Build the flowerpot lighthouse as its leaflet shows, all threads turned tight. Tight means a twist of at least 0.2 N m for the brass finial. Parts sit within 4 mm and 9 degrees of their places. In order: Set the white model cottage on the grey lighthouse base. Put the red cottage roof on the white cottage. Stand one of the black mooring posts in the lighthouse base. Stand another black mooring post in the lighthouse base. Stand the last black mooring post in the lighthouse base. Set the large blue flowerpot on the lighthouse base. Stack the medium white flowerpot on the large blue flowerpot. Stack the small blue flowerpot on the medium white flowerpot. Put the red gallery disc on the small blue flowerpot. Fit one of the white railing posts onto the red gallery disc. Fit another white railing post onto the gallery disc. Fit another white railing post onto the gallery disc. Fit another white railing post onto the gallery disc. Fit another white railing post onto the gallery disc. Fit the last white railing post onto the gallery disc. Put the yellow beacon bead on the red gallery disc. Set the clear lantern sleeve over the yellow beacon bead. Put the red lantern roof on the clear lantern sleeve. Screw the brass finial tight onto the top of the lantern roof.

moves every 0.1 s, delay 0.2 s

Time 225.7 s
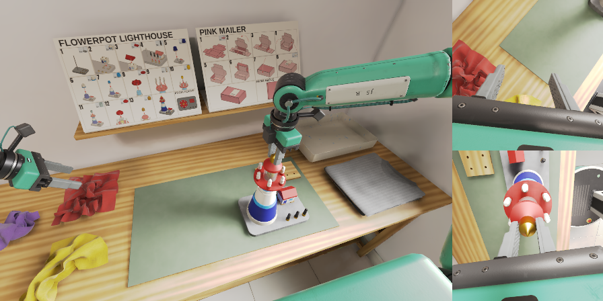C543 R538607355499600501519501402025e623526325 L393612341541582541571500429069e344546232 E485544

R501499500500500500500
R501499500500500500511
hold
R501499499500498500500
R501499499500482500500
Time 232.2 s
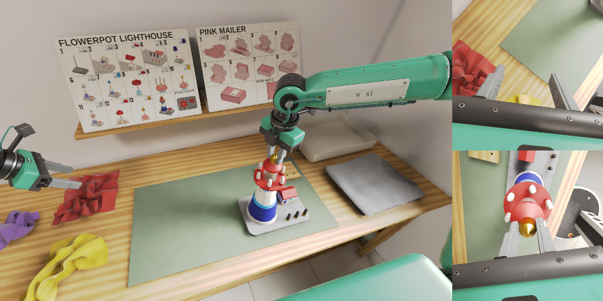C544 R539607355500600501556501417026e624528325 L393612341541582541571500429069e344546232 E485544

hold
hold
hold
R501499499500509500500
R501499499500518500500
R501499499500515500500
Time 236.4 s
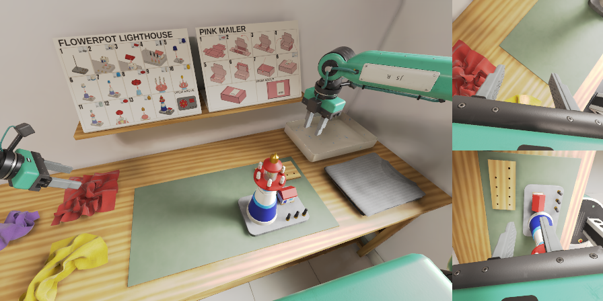C544 R576603385500600501550500413037e637537315 L393612341541582541571500429069e344546231 E485544

R506505504
R502500501501500500500
hold
R500499499
hold
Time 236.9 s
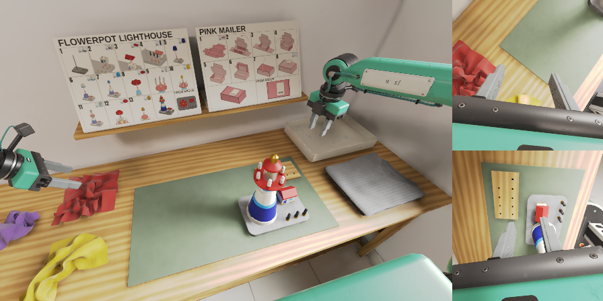C544 R582607390500600501550501413037e637539315 L393612341541582541571500429069e344546231 E485544

hold
R499499499
hold
R499499498
hold
hold
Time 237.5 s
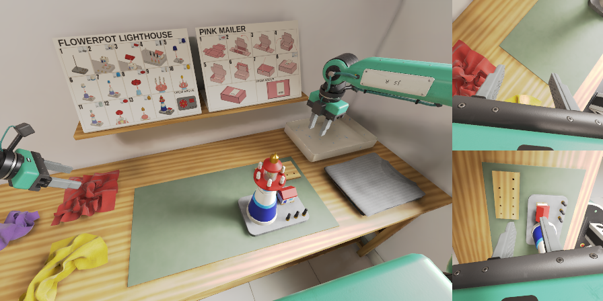C544 R581607390500600501550501413037e637539316 L393612341541582541571500429069e344546231 E485544

hold
R490495491500498500504
R479491481500495500500
R467485471500490500500
R459482464500487500500e495490503
R454480461500483500500e491486506
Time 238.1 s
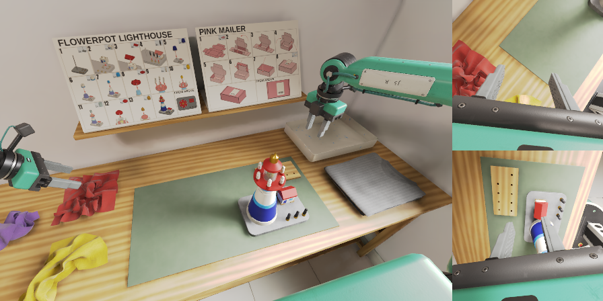C544 R576605385500600502554501416041e637538315 L393612341541582541571500429069e344546231 E485544

R454480462499481501500e488484508
R456481464499480501500
R458483465499480501500
R463487470499483500500
R469490475499487500500
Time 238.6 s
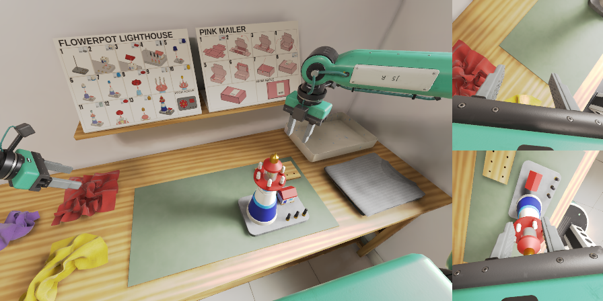C544 R555596368500600502576501435041e633532318 L393612341541582541571500429069e344546232 E485544

R476495480499490501500
R483500485500493501500
R491506491
R496511495500498500500
R499510498
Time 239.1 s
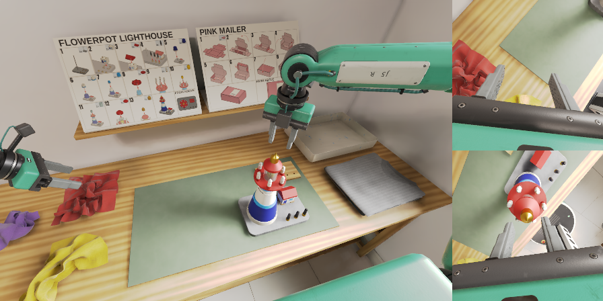C544 R540593356500600501589501454041e627528322 L393612341541582541571500429069e344546232 E485544

R501506499
hold
hold
hold
hold
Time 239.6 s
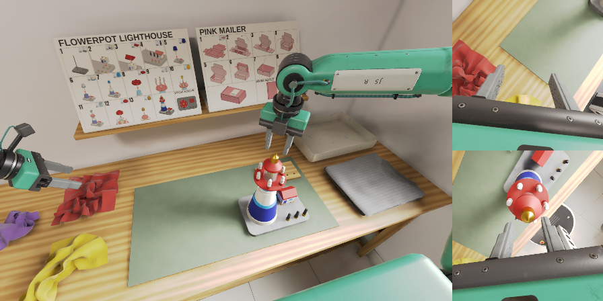C544 R539597355500600501589501455041e626530324 L393612341541582541571500429069e344546231 E485544

hold
hold
R501499499
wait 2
R501510499e499501502
R501520499e498504504
R501524499e497507505
R501521499e497508505
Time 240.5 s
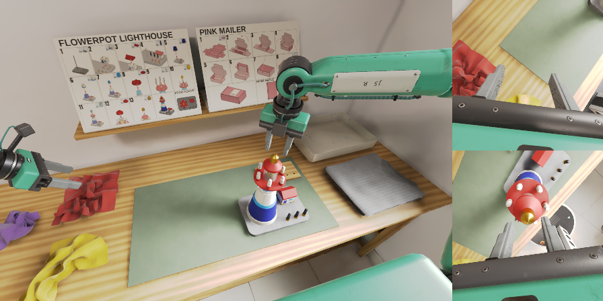C543 R539601355500600501589501455041e626531324 L393612341541582541571500429069e344546232 E485544

R501513499e498507504
R501505499e499502502
hold
hold
R500499499
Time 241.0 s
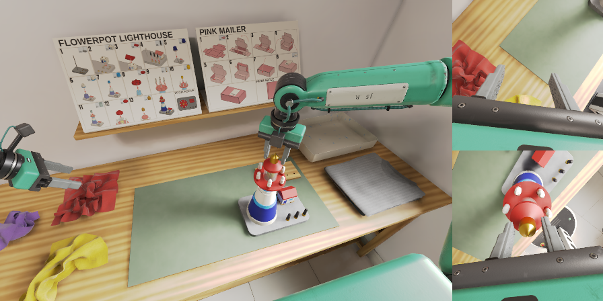C544 R539607355500600501589501455041e625533325 L393612341541582541571500429069e344546231 E485544

R500499499500500500460
hold
hold
hold
hold
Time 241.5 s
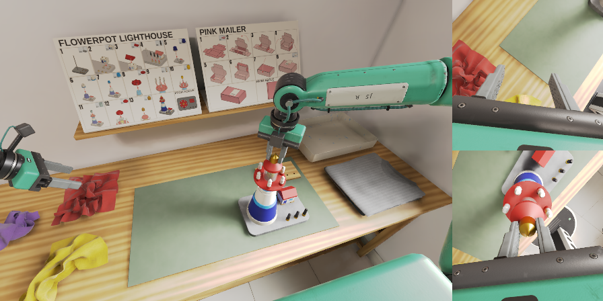C544 R539607355500600501589501455025e625532325 L393612341541582541571500429069e344546231 E485544

hold
R501499499500503501500
R501499499500506501500
R501499499500508500500
R501499499500508500500
R501499499500506500500
R501499499500504500500
R501500499500503500500
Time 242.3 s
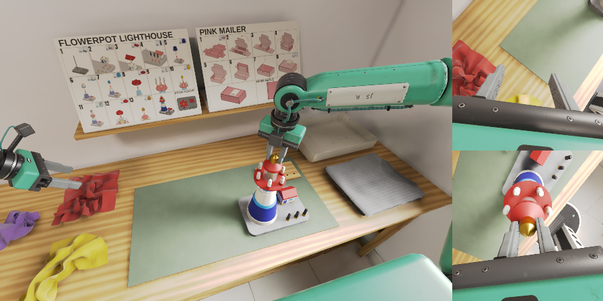C544 R539607355499600501585501448026e626533325 L393612341541582541571500429069e344546231 E485544

R501500499500503500500
R501500499500503500500
R501500499500504500500
R501499499500505500500
R501499499500507500500
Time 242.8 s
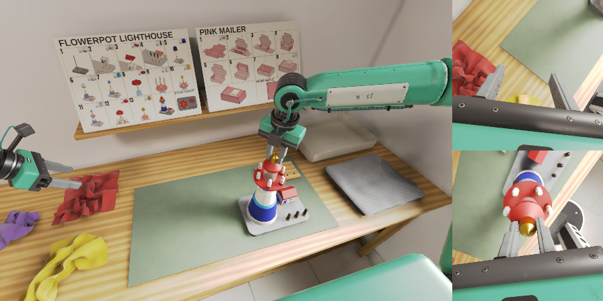C544 R539607355499600500582501443026e626533325 L393612341541582541571500429069e344546232 E485544

R501499499500508500500
R501499499500508500500
R501499499500507500500
R501499499500507500500
R501499499500507500500
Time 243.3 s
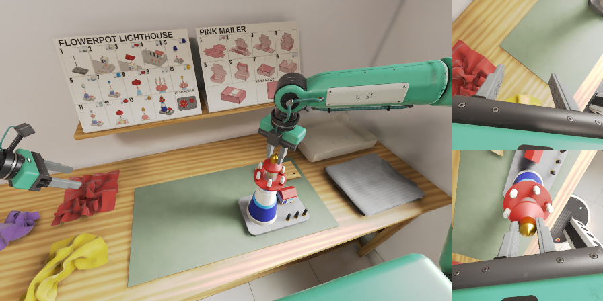C544 R539607355499600500575501434026e625533325 L393612341541582541571500429069e344546231 E485544

R501499499501508500500
R501500499501508500500
R500500498500507500500
hold
hold
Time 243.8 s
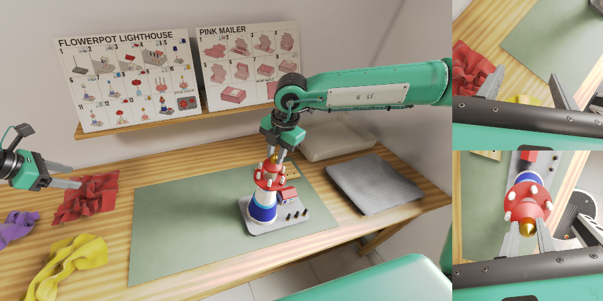C544 R539607355499600501565501424025e625533325 L393612341541582541571500429069e344546231 E485544

R501500499500506500500e497496501
R501500499500510500500
R501499499500508500500
hold
hold
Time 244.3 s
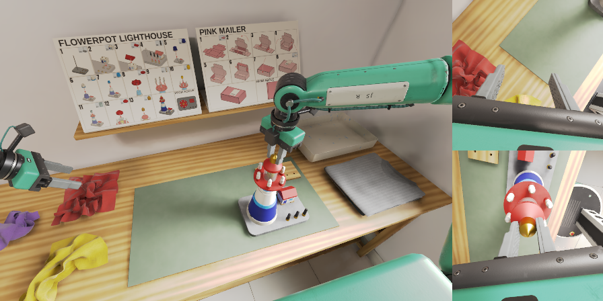C544 R539607355499600501559501419025e625531325 L393612341541582541571500429069e344546231 E485544

R501499499500503500500
R501499499500504500500
hold
hold
R500499499500501500512
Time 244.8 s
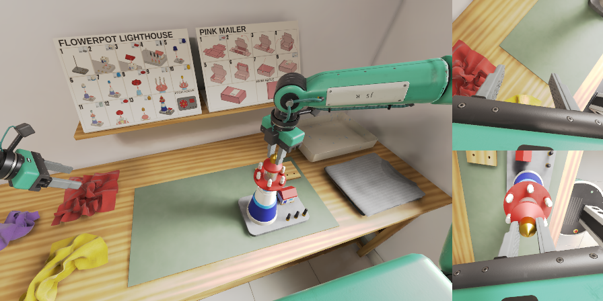C544 R539607355499600501554501416025e625531325 L393612341541582541571500429069e344546231 E485544

hold
hold
R501500499
hold
hold
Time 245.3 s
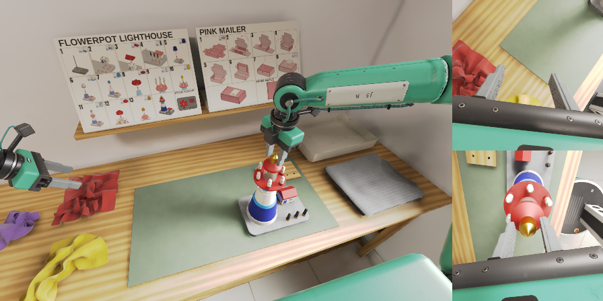C544 R539607355499600501554501416037e625531325 L393612341541582541571500429069e344546231 E485544

hold
R501485499
R501472499
R502469500
R505475502
R516480512
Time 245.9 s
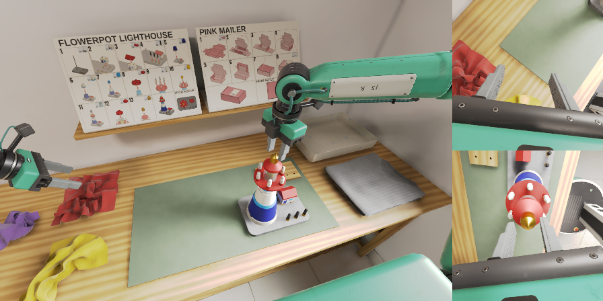C544 R539599355499600501553501415037e626529323 L393612341541582541571500429069e344546231 E485544

R530485523
R541493531e516506487
R547501535e515509488
R548508536e514512490
R547514536e510514494
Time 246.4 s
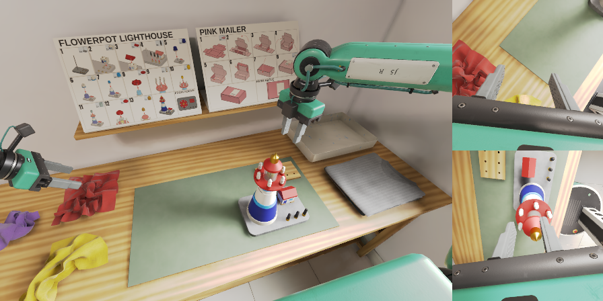C544 R552593366499600500554501416037e631530319 L393612341541582541571500429069e344546231 E485544

R543519533e507513497
R539521530e504511499
R533519525e501507501
R527518520
R519514514
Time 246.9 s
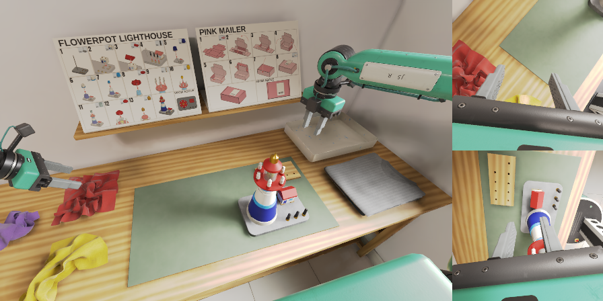C544 R574601384499600500553501416037e637536315 L393612341541582541571500429069e344546231 E485544

R513510509
R507504504
hold
R500499499
hold
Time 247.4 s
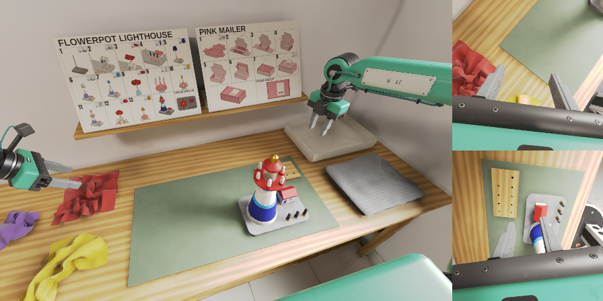C544 R582607390499600500553501416037e637539315 L393612341541582541571500429069e344546231 E485544

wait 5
R499499499
hold
hold
hold
hold
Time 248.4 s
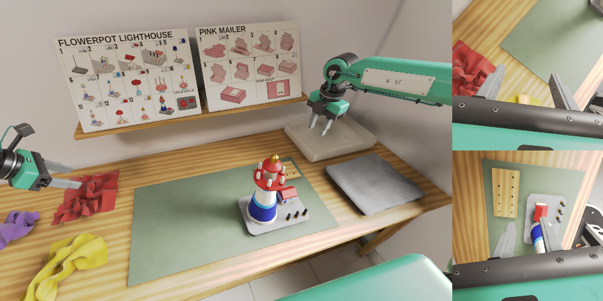C544 R581607390499600501553501416037e637539316 L393612341541582541571500429069e344546231 E485544

hold
hold
hold
hold
hold
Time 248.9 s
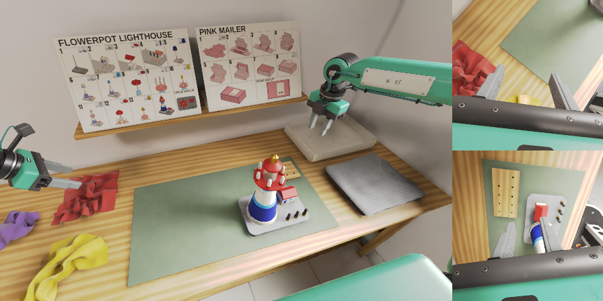C544 R581607390499600501553501416037e637539316 L393612341541582541571500429069e344546231 E485544

hold
hold
hold
hold
hold
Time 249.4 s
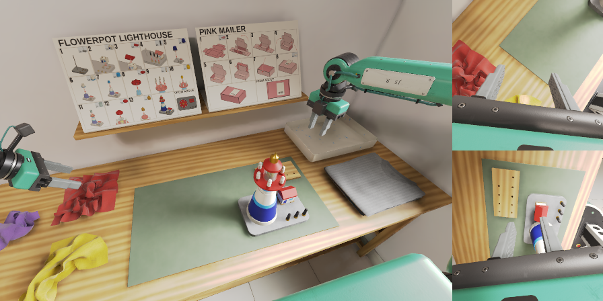C544 R581607390499600501553501416037e637539316 L393612341541582541571500429069e344546231 E485544

done
